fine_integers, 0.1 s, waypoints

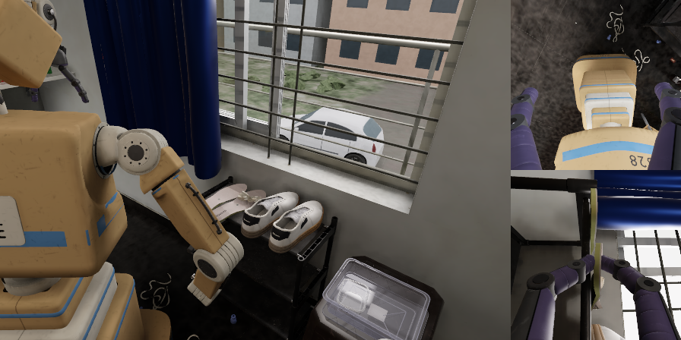R 348 -398 539, 99 10 7, -7 -1 100, 0, tips 0 -7 144, 0 8 146. L 405 55 962, 0 0 -100, 0 -100 0, 126, tips 0 75 146, 0 -74 147. Base. Camera -588 -486 1268, 87 -5 -48, -4 -100 3
34791,-39804,53875,11085,12282,13209,0,0,-687,14441,0,826,14566,40496,5472,96188,-31396,13,42,12610,0,7455,14602,0,-7406,14655,0,0,0

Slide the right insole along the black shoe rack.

33866,-39501,53919,11152,12337,13156,0,0,315,13989,0,-826,13764,40497,5492,96130,-31407,0,15,12610,0,7455,14602,0,-7406,14654,-13,-6,1
